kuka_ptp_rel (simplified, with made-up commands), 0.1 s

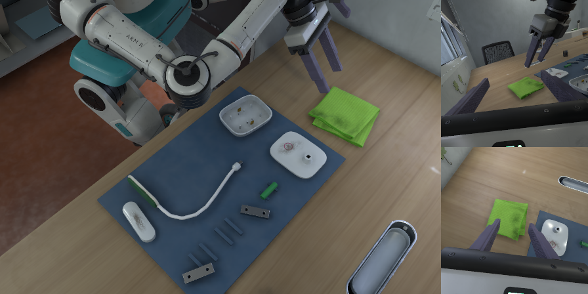R joints 77 13 -71 94 -137 97 75, 582 -23 141, 57 -2 -82, -9 -100 -4, 70. L joints -3 7 14 125 70 -60 128, 507 156 158, 75 -65 -7, -66 -75 -8, 128. Torso joints 262. Base. Camera 625 -724 802, -24 50 -83, 90 43 0

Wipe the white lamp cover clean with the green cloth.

R: PTP_REL {A1 0.00, A2 -3.15, A3 -0.89, A4 -5.80, A5 0.06, A6 -1.05, A7 -1.15}
